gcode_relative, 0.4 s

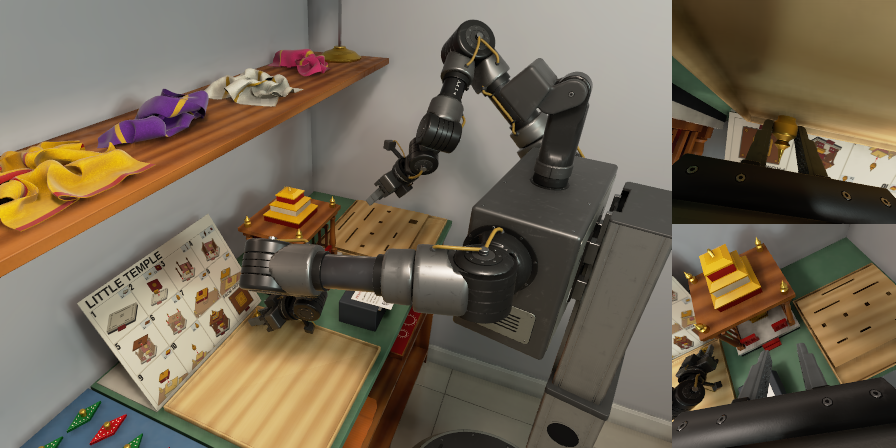R 487 -95 309, 64 -4 -77, -6 -100 0, 34. L 648 237 26, 80 15 -57, -18 98 0, 29. Base. Camera -88 866 884, 51 -69 -51, -80 -60 0

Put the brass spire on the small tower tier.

T2 G91 G1 X1.4 Y-2.5 Z44.0 A0.0 B0.0 C0.0 S0.0
